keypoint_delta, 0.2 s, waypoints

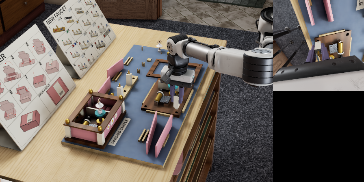R 123 971 1335, 0 100 0, -94 0 35, 18. Base. Camera 1060, -1 57 82, 100 2 0

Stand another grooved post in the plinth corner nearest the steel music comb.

R501508500492499502507499496
